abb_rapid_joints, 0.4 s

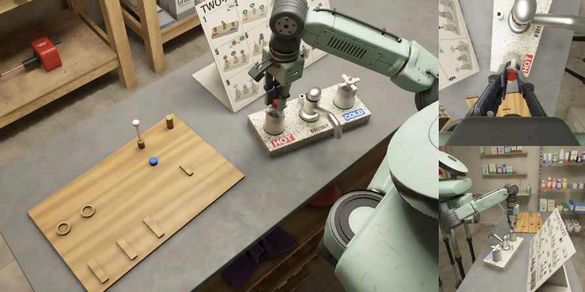R joints 91 109 -63 111 118 -107 134, 563 -203 136, 0 0 -100, -97 26 0, 19. Torso joints 581. Base. Camera 172 435 943, 40 -44 -80, -75 -66 -1
MoveAbsJ [91.2,108.6,-62.6,110.6,118.2,-107.2,133.6], vmax, fine, tool0;
g_MoveTo 18.7;
Set_torso [580.7];
Set_base [0.0,0.0,0.0];

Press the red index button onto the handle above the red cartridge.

MoveAbsJ [91.2,107.5,-63.8,112.1,116.9,-106.2,134.0], vmax, fine, tool0;
g_MoveTo 10.8;
Set_base [-0.1,-0.1,0.0];
